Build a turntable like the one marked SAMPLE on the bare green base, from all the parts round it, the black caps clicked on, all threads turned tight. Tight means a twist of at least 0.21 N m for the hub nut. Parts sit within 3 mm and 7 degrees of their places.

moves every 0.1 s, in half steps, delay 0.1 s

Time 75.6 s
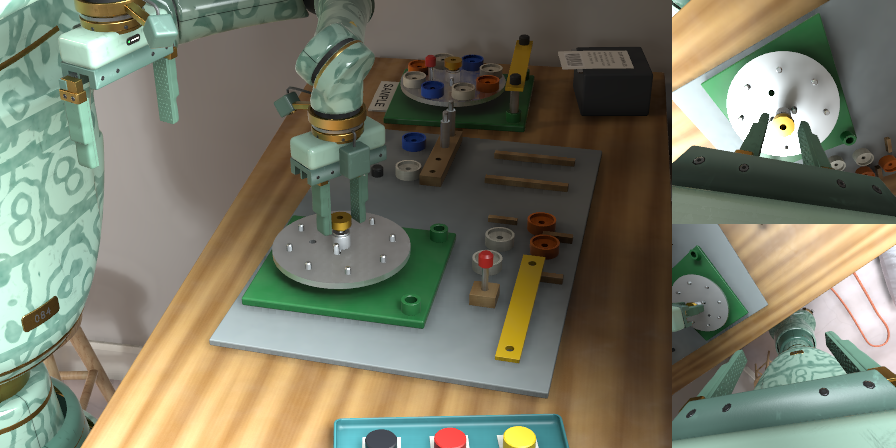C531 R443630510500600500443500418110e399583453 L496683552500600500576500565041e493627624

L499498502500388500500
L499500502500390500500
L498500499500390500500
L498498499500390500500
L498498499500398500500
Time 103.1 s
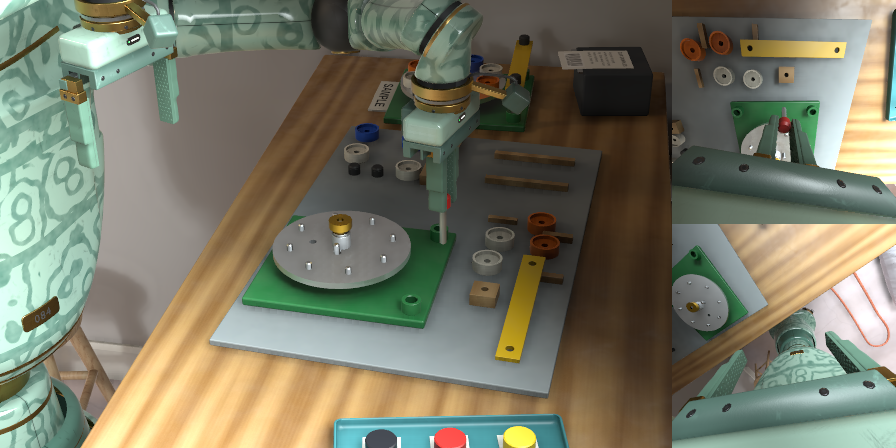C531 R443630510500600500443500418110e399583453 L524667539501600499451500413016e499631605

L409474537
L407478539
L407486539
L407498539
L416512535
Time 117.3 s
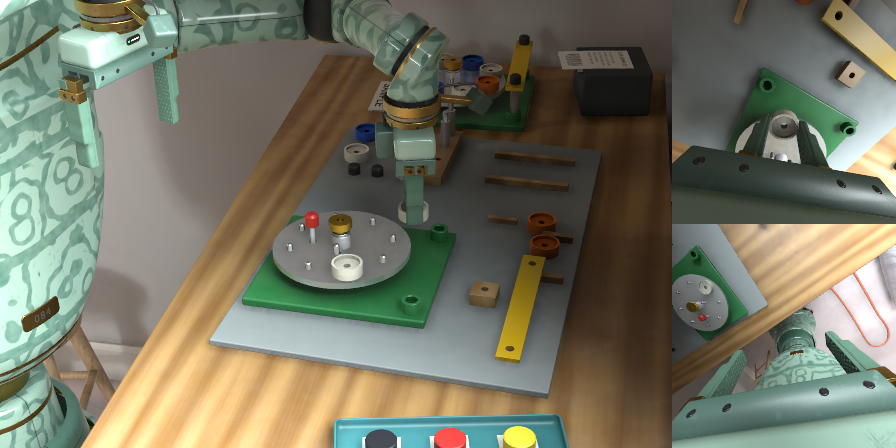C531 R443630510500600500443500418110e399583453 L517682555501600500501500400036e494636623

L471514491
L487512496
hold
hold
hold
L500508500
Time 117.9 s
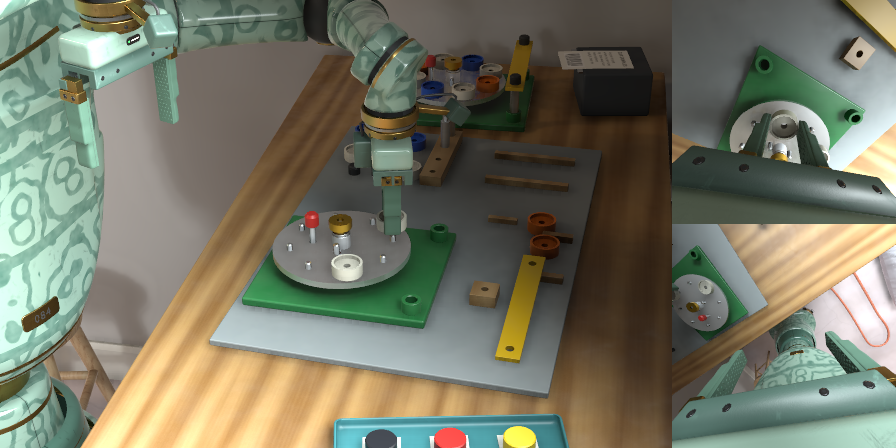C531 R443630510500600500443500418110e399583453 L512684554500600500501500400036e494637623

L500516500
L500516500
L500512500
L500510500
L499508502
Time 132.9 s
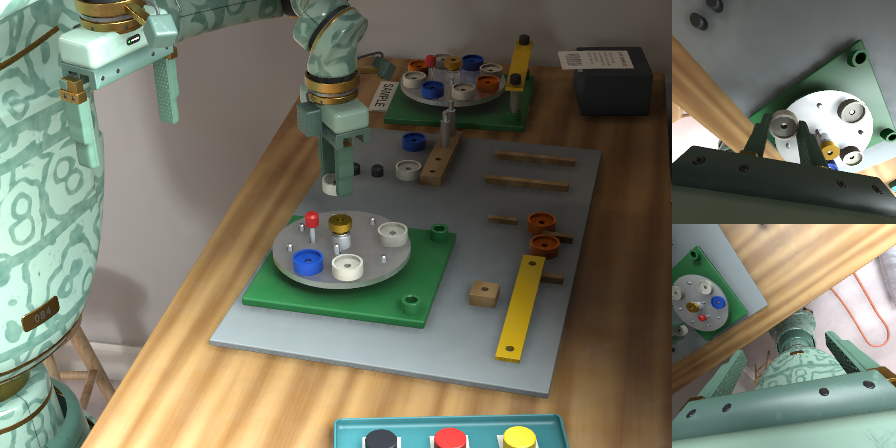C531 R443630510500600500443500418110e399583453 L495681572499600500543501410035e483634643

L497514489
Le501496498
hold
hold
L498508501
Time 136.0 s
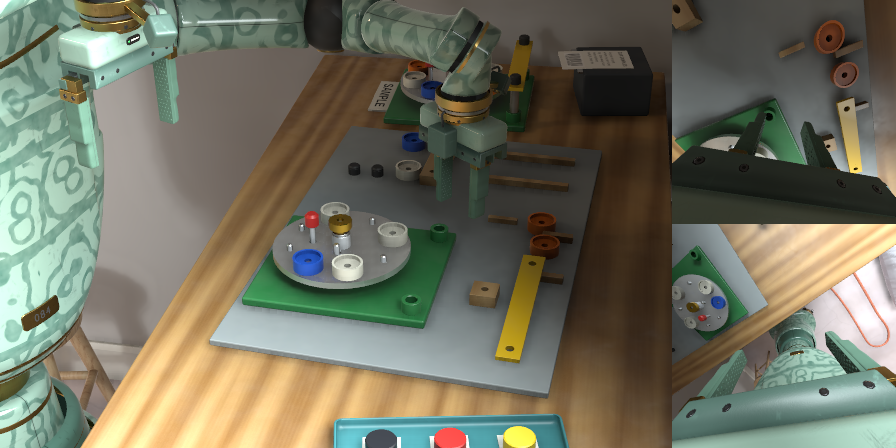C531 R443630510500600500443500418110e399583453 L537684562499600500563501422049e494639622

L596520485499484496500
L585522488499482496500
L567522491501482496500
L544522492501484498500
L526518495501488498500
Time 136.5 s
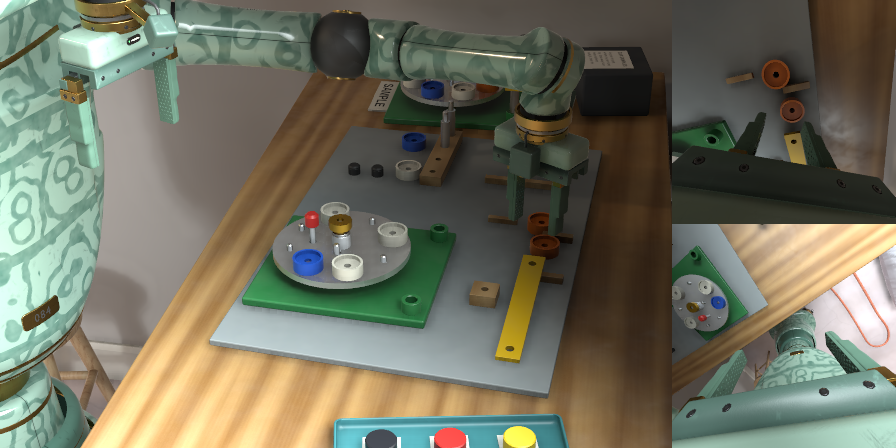C531 R443630510500600500443500418110e399583453 L559690559499600500575501433049e498640599

hold
hold
L499500502
hold
hold
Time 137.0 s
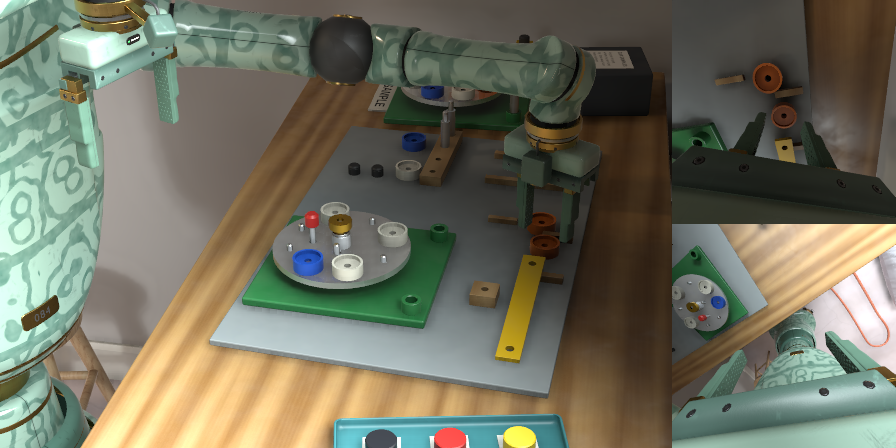C531 R443630510500600500443500418110e399583453 L562692559500600500577500436049e498640594

L500512500
L499524502
L499528502
L500522500
L498516499
L500508500
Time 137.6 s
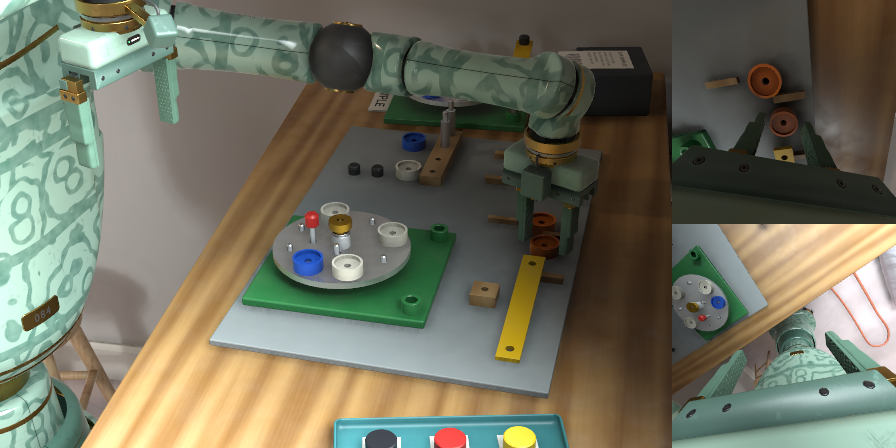C531 R443630510500600500443500418110e399583453 L562697559500600500577500436049e498642593

L499502502
hold
hold
L500500500500500500479
hold
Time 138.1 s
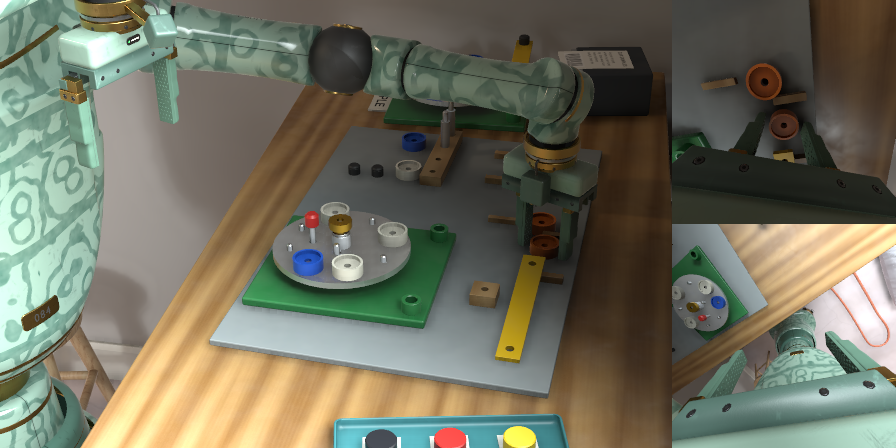C531 R443630510500600500443500418110e399583453 L562699559500600500577500436049e498643593

hold
hold
L498496499
L498478499
L498458501
L488444498
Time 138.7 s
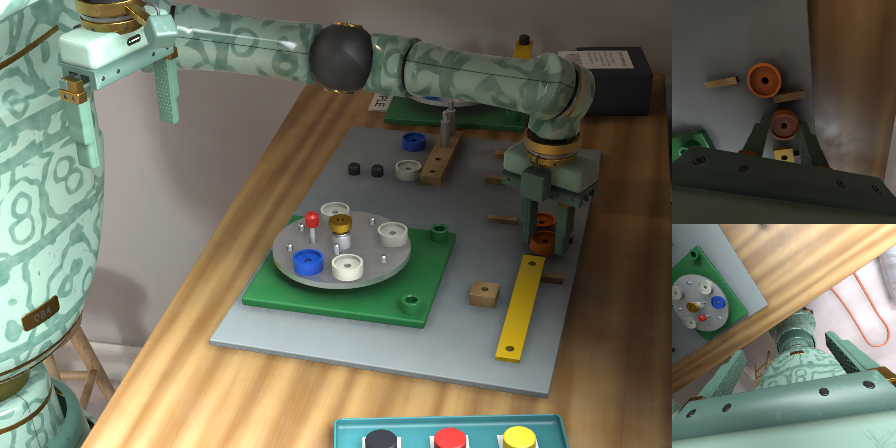C531 R443630510500600500443500418110e399583453 L562696559500600500577500436037e498642593

L471438491e504478537
L444448483
L420468476
L404478471
L400484472
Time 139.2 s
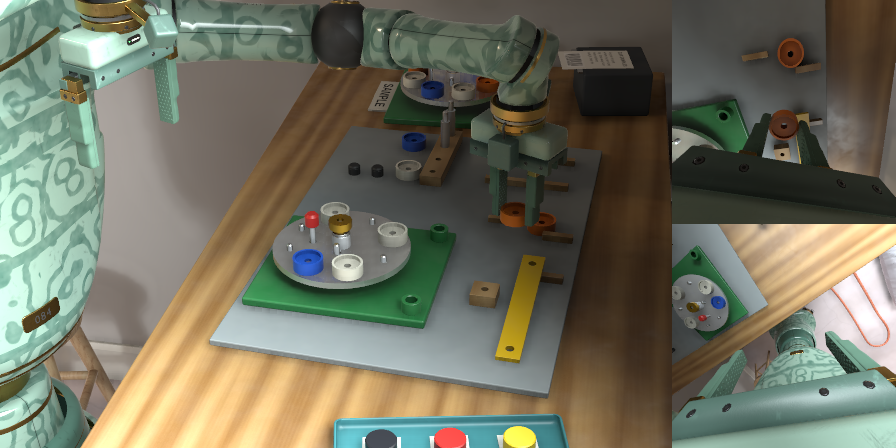C531 R443630510500600500443500418110e399583453 L549683554501600500577499436037e498638604

L402488470
L404490471
L405492469
L406496472
L416502474
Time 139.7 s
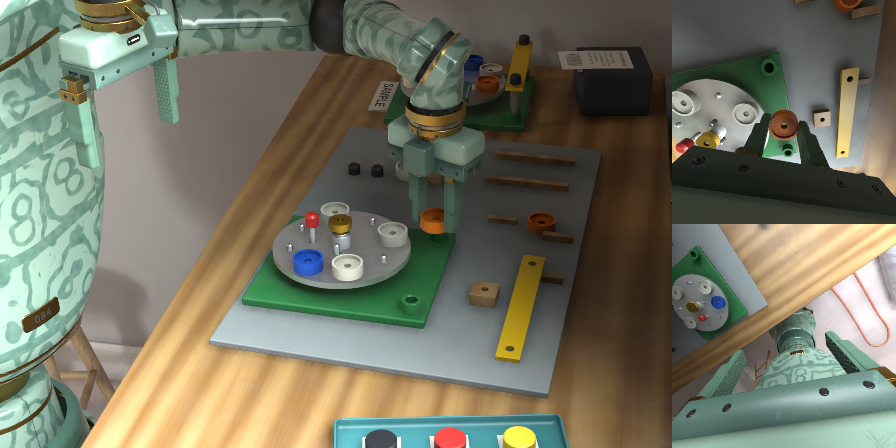C531 R443630510500600500443500418110e399583453 L523680546501600500577499436037e497637613

L430510477
L451516483
L469520491
L485512495
hold
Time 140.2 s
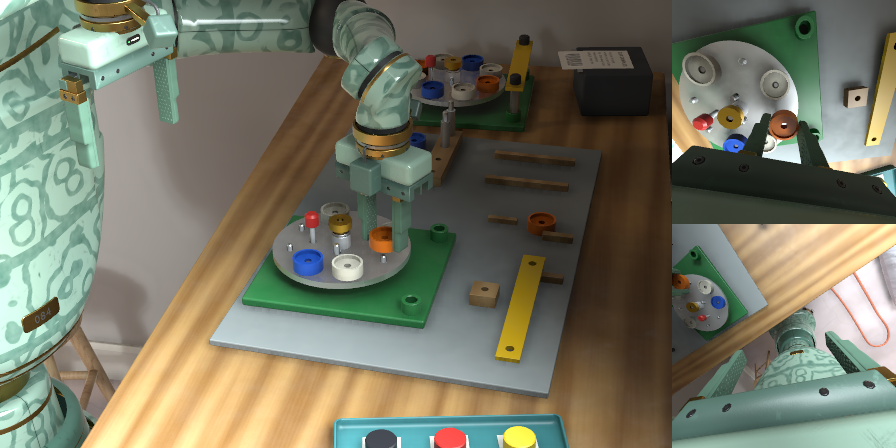C531 R443630510500600500443500418110e399583453 L509684542500600500577500436037e497637613

hold
L500508500
L500518500
L498516499
L498512499
L500510500
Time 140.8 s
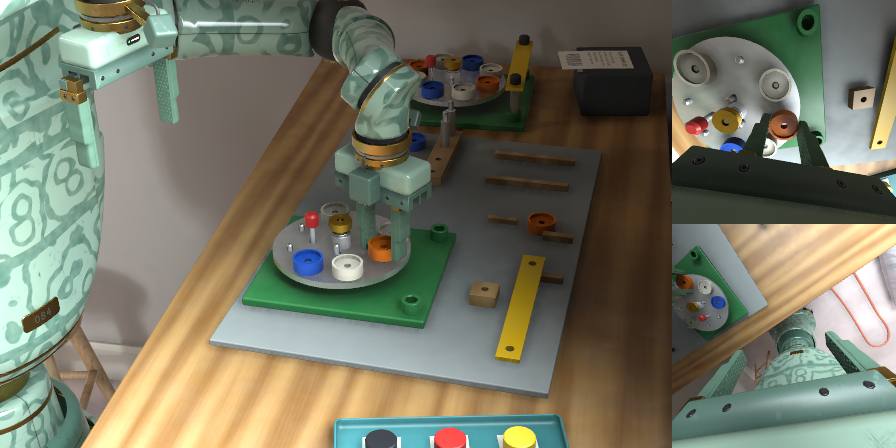C531 R443630510500600500443500418110e399583453 L509687541499600500577500436037e497639613

L499508502
L498506499
L498504499
hold
hold
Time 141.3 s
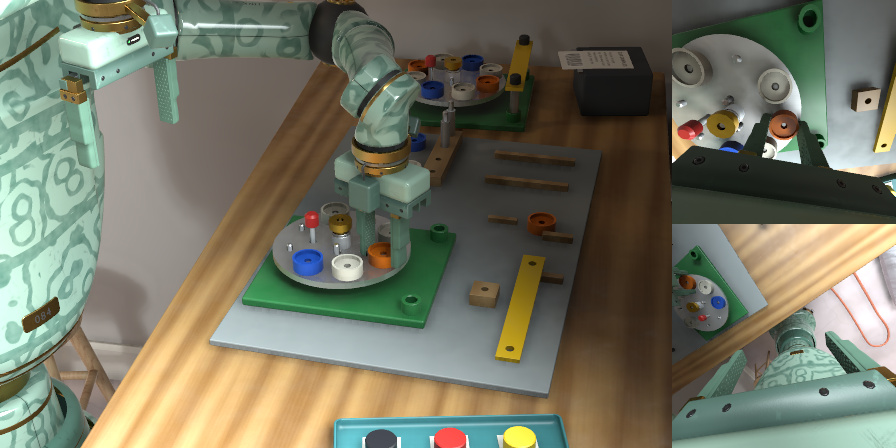C531 R443630510500600500443500418110e399583453 L509689541500600500577500436037e496640613

hold
L500500500500500500510
L500500500500500500508
hold
hold
L498484501
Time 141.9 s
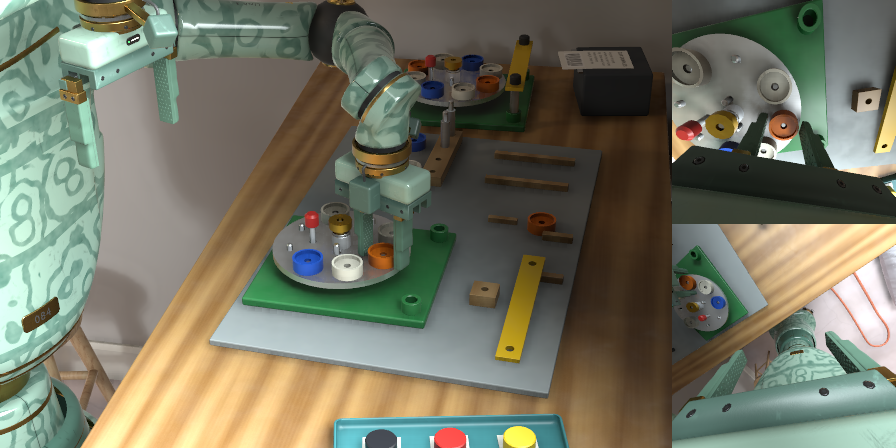C531 R443630510500600500443500418110e399583453 L509689541499600500577500436045e496641613

L498458501
L502444515500492500500
L506448542500480500500
L511462568500470500505
L511478587500464500500
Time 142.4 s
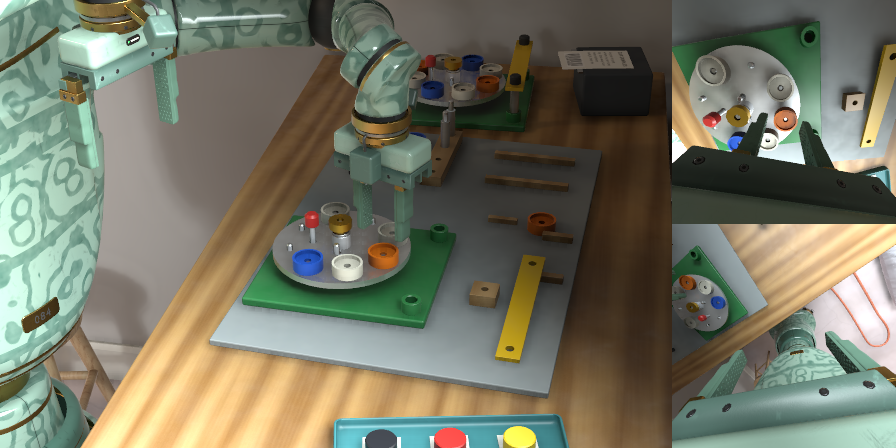C531 R443630510500600500443500418110e399583453 L509679545500600500581500442045e496635616

L513492594502464501500
L515500594502462501500
L514504592500462500500
L513506594500464500500
L513506596502464501500
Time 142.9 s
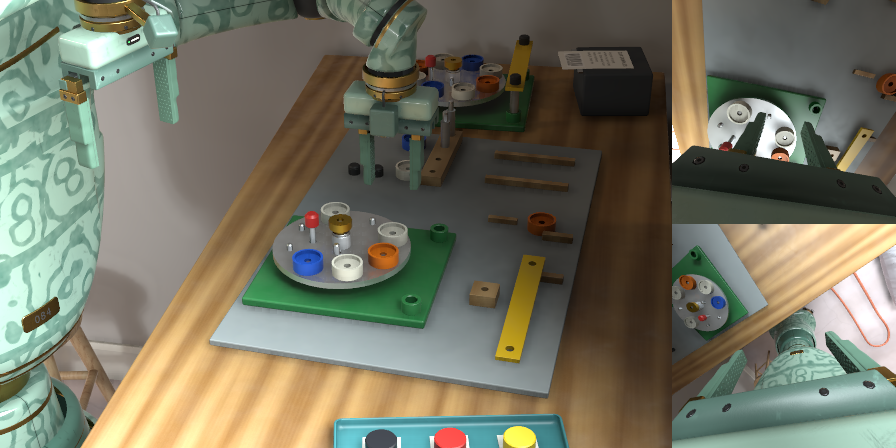C531 R443630510500600500443500418110e399583453 L513677570500600499596500473050e487631637

L515508594502462501500
L515510594500462500500
L514510592500464500500
L514512592502464501500
L514512592502462501500
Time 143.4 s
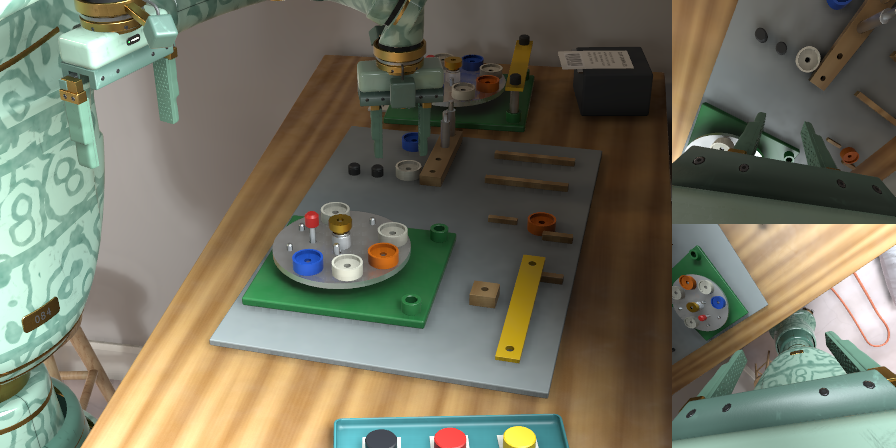C531 R443630510500600500443500418110e399583453 L518679596500600499600500508050e473630654

L514512592500462500500
L514514592501464498500
L514516592501464498500
L515516590500462500500
L513518581500462500500
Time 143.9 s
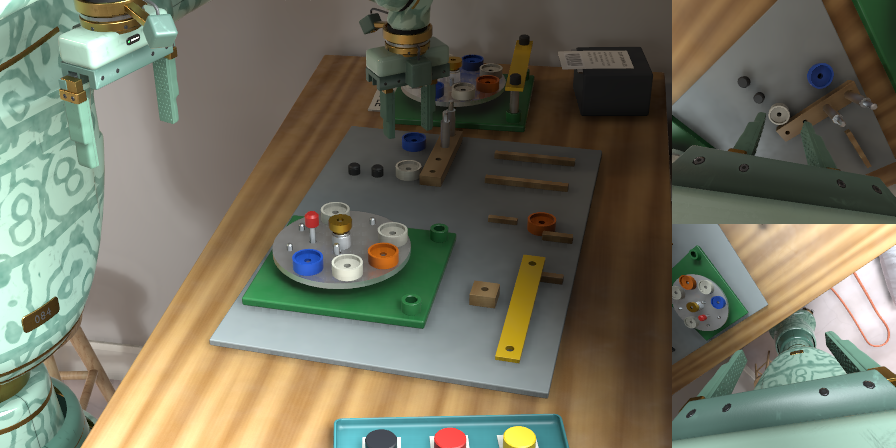C531 R443630510500600500443500418110e399583453 L522684622500600500591500543050e461627662

L512520571500462500500
L509524553501466498500
L505526533501474498500
L502522513500484500500
Le504508499
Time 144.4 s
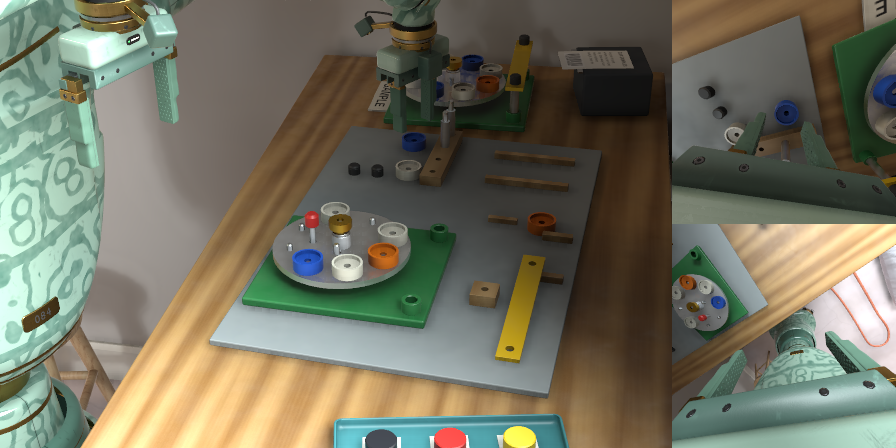C531 R443630510500600500443500418110e399583453 L524690639500600500572500569050e457625665

L498502499
hold
hold
L500498500
L500500500
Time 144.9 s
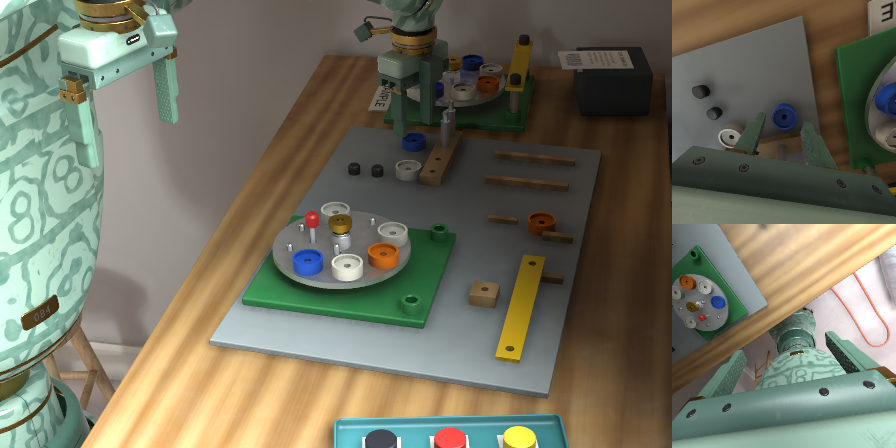C531 R443630510500600500443500418110e399583453 L524691639500600500570500571050e457626665

L500512500
L500524500
L500524500
L500520500
L498516499
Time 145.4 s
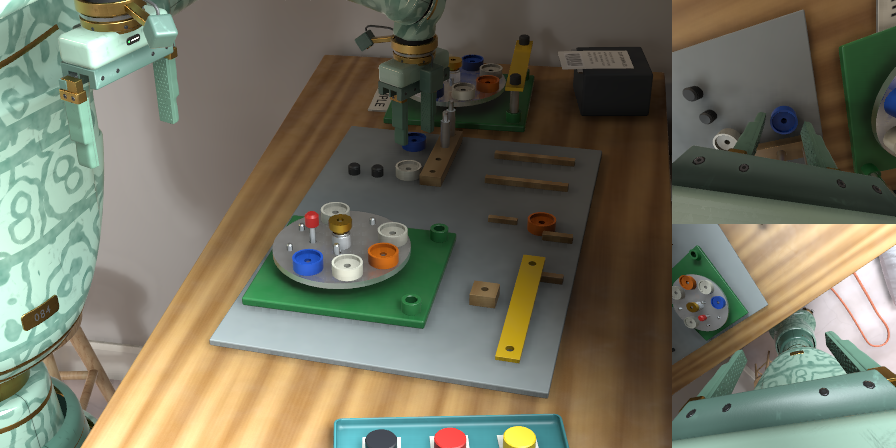C531 R443630510500600500443500418110e399583453 L525696639500600500571500571050e457627664

L498510499
L500504500
hold
hold
L498498499500498500479
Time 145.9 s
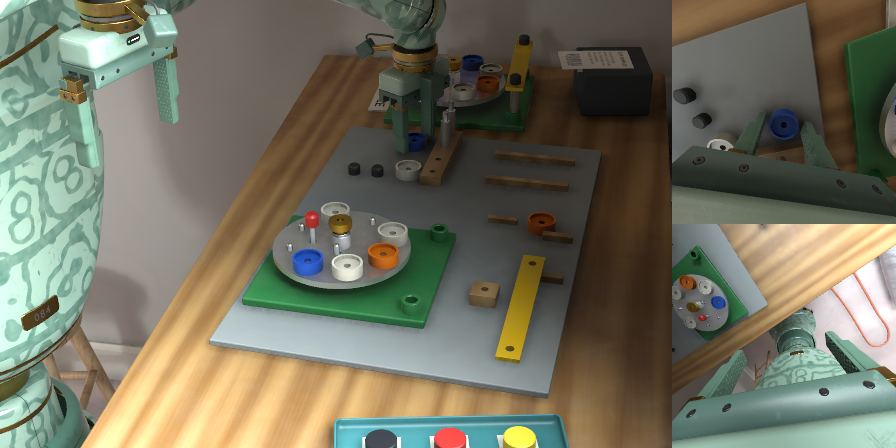C531 R443630510500600500443500418110e399583453 L525698639500600500571500571050e458627664

hold
hold
hold
L500496500
L499480498
L495464488
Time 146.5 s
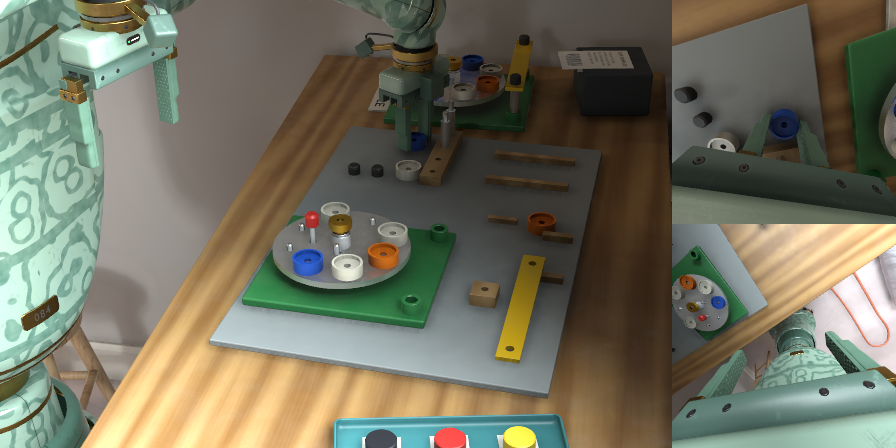C531 R443630510500600500443500418110e399583453 L525697639500600500570500571037e458627664

L487462461
L481468432
L478472414
L476474407
L475478403
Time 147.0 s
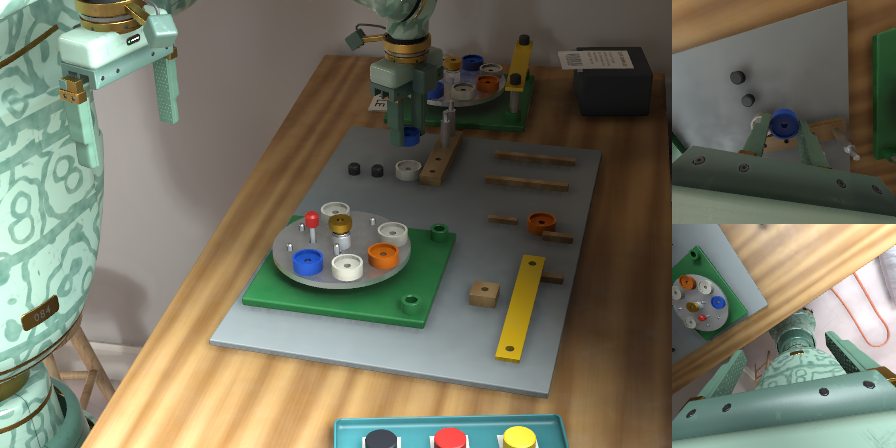C531 R443630510500600500443500418110e399583453 L521688623501600500570500572037e459626663

L475478403
L475478403500502500500
L475480403
L475482403
L475484403
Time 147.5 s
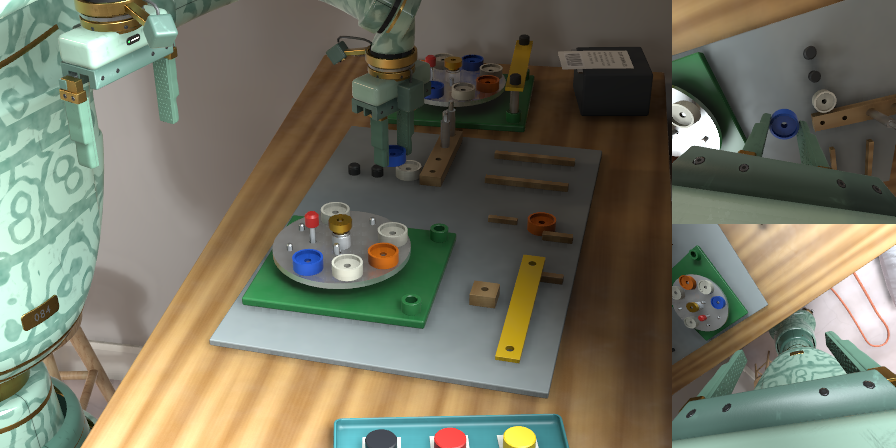C531 R443630510500600500443500418110e399583453 L514683596501600500570499571037e470629656

L475488403
L476490405e555508437
L476496413
L480504427
L487512448
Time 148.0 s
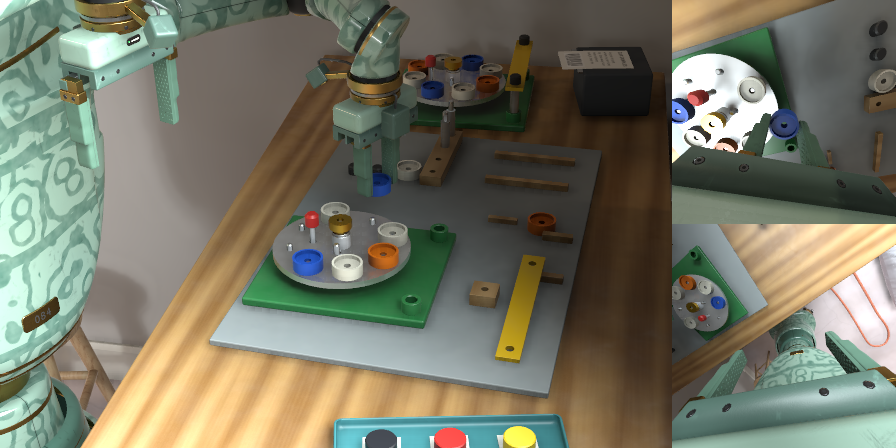C531 R443630510500600500443500418110e399583453 L508681571500600500570500571037e484632641

L493516469
L496512486
hold
hold
hold
L500508500
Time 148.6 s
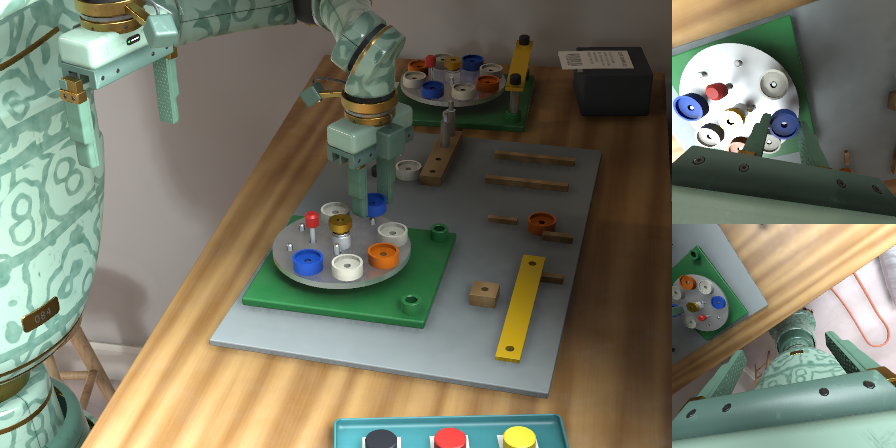C531 R443630510500600500443500418110e399583453 L506684564500600500570500571037e488634635

L500516500499500502500
L500514500
L500510500
L498510501
L498510501
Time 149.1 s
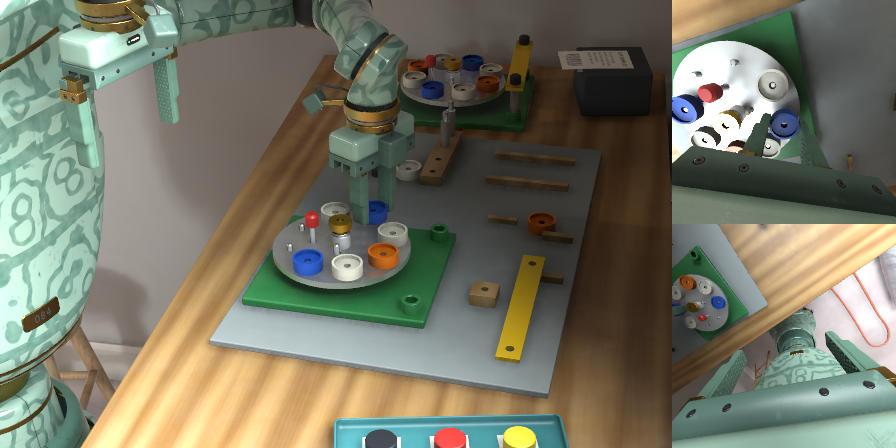C531 R443630510500600500443500418110e399583453 L507687564499600499570501571037e488635635

L498508501
hold
hold
L500500500
hold
hold
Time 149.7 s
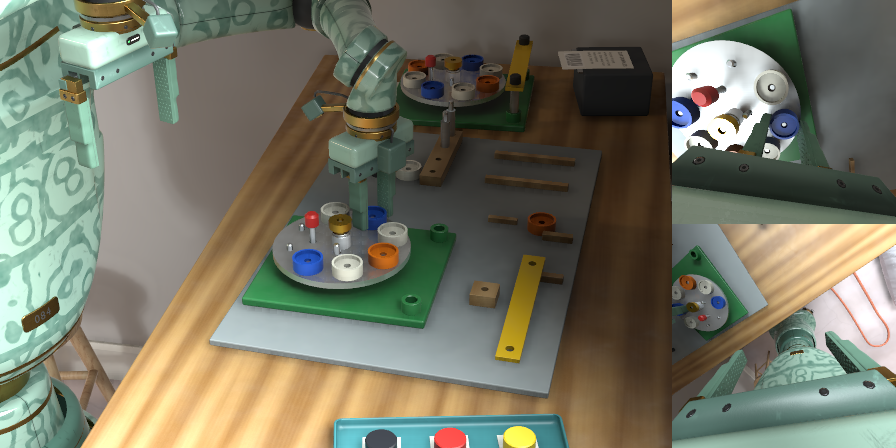C531 R443630510500600500443500418110e399583453 L506689565499600499570501571037e488635635

L498500501500500500510
L498500501500500500508
hold
L500498500
L500494500
L502474501
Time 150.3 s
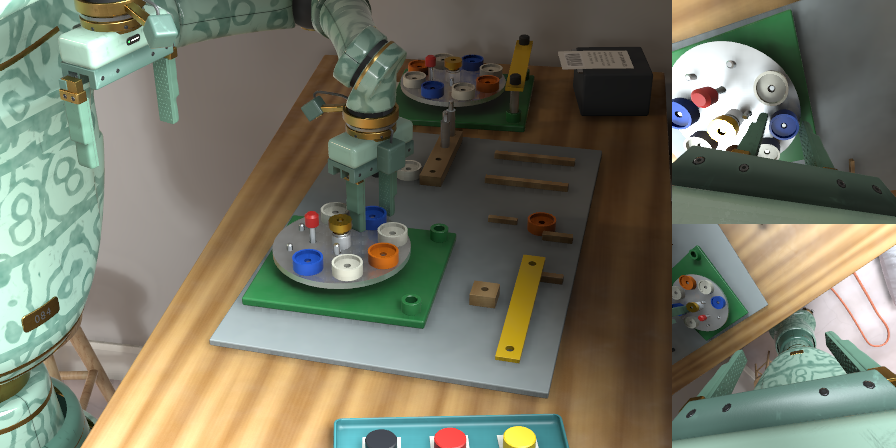C531 R443630510500600500443500418110e399583453 L506689565499600499570501571045e488635635

L510454501500502500505
L544460507500510500500
L580478512501516498500
L598496515501518498500
L606506515500520500500
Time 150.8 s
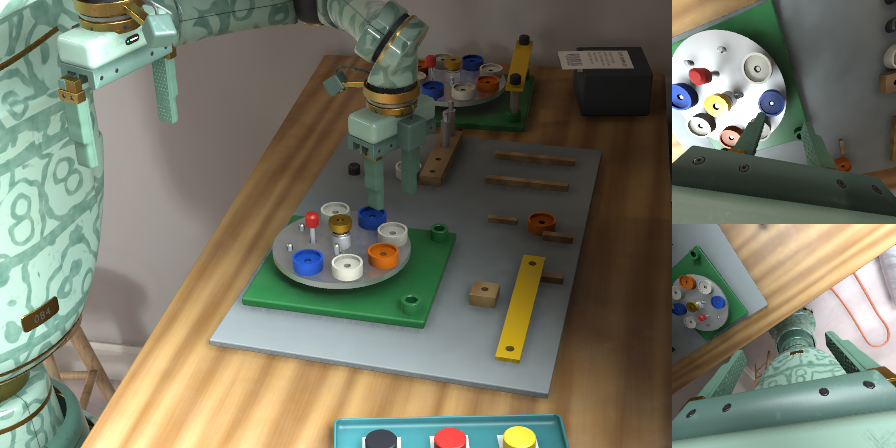C531 R443630510500600500443500418110e399583453 L516681566500600499575501566050e489633634

L606512515500518500500
L606516517501518498500
L604520515501518496500
L602522514499518496500
L592522513499520498500
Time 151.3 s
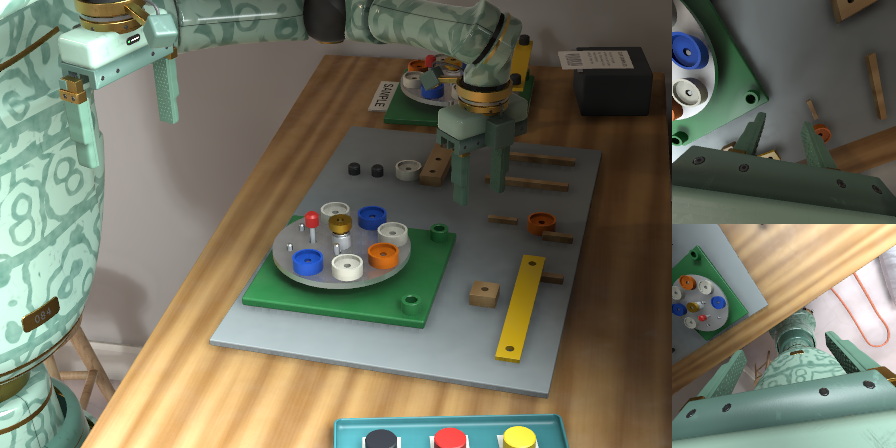C531 R443630510500600500443500418110e399583453 L544685570499600500585501552050e494637622

L578522513501520498500
L555524510501518496500
L536524507501516496500
L518514503501512496500
L506504500
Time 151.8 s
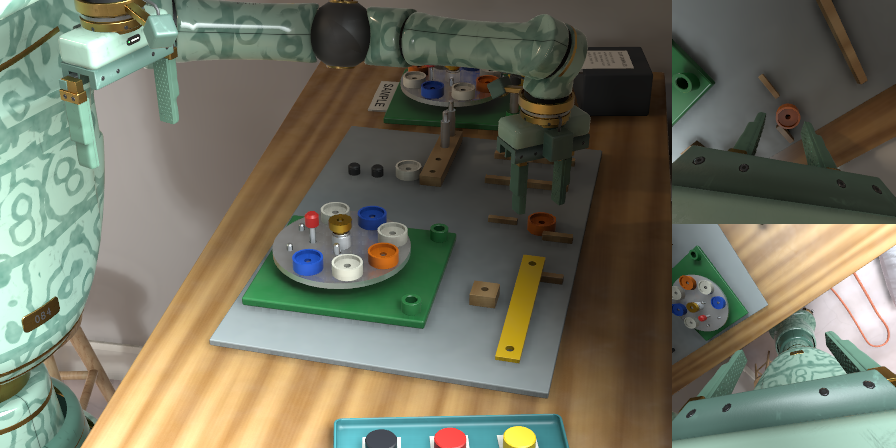C531 R443630510500600500443500418110e399583453 L562691574499600500593501537050e498639606

hold
hold
L499512502
L499524502
L500526500
